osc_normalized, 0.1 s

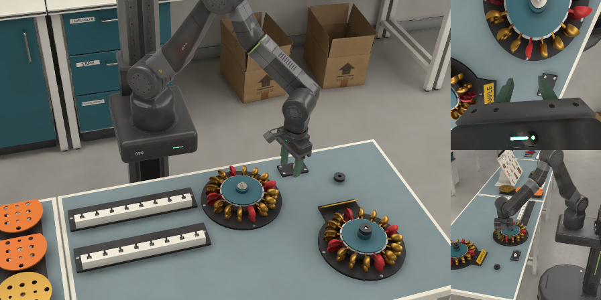R 465 337 90, 0 0 -100, -96 -27 0, 52. Base. Camera 1700 -256 1313, -72 23 -65, 27 96 3

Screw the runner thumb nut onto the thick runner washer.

[-0.008, 0.141, 0.000, -0.010, -0.001, 0.305, 0.05, 0.000, 0.000, 0.000]
